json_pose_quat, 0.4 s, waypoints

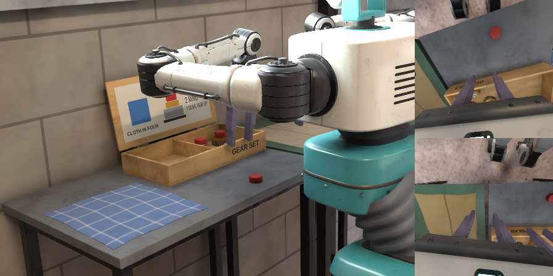R 407 -187 103, 18 0 -98, -1 100 0, 52. L 456 15 79, 15 -1 -99, -5 100 -1, 51. Base. Camera -669 920 486, 78 -56 -27, -59 -81 -5
{"right": {"position": [0.407, -0.187, 0.103], "rotation": [0.088, -0.003, 0.996, -0.001], "gripper": 0.052}, "left": {"position": [0.456, 0.015, 0.079], "rotation": [0.076, -0.023, 0.997, -0.004], "gripper": 0.051}, "base": [0.000, 0.000, 0.000]}

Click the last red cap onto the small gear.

{"left": {"position": [0.340, 0.062, 0.047], "rotation": [0.004, -0.086, 0.996, 0.000]}}
